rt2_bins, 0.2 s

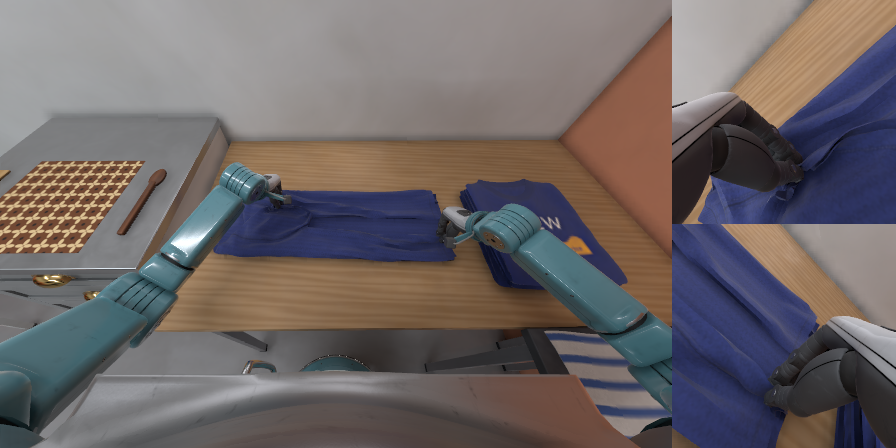R 469 -293 826, 0 0 -100, 100 0 0, 0, tips 15 39 125, 22 50 126, 7 49 125. L 588 179 829, 3 0 -100, -100 0 -3, 0, tips 15 -39 125, 22 -51 126, 6 -50 125. Base. Head 0 55. Camera 139 0 1355, 57 0 -82, 0 -100 0

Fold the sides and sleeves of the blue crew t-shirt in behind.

0 128 128 128 128 128 128 255 128 127 129 128 129 129 128 128 128 129 128 128 128 128 128 255 127 129 129 128 127 129 128 127 129 128 128 128 128 128
